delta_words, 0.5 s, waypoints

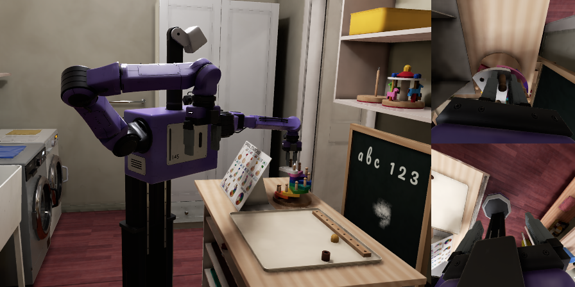R -30 247 1101, 0 100 0, -69 0 -72, 94. L 421 521 2024, 2 100 0, 100 -2 3, 26. Base. Camera 1505, 1 21 98, 100 -3 0

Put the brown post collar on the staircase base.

R right 0 L up 60 near 68 tipleft 1 B500500500
